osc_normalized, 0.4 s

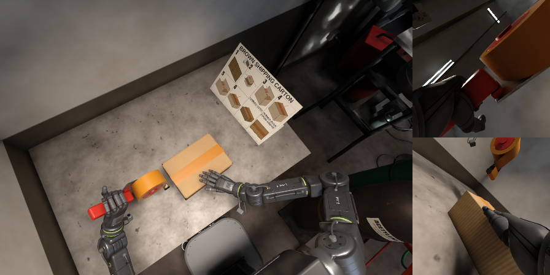R 402 -92 824, 28 19 -94, 77 55 34, 25, tips 47 87 62, 22 120 82, 4 129 86, -15 121 82, -34 103 72. L 544 231 1145, 95 -12 29, 30 60 -74, 0, tips 1 -21 100, 16 -25 67, 5 -26 67, -7 -22 66, -16 -25 67. Base. Camera 353 81 1821, 25 -24 -94, -51 -86 8

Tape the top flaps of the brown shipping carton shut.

[0.005, 0.003, 0.238, 0.000, 0.000, 0.000, 0.78, 0.000, 0.000, 0.000, 0.000, 0.000, 0.000, 0.000, 0.000, 0.000, 0.003, 0.007, -0.003, 0.000, 0.000, 0.000, 0.005, 0.001, -0.003, 0.000, 0.000, 0.000, 1.00, 0.000, 0.000, 0.000, 0.000, 0.000, 0.000, 0.000, 0.000, 0.000, 0.000, 0.000, 0.000, 0.000, 0.000, 0.000, 0.000, 0.000, 0.000]
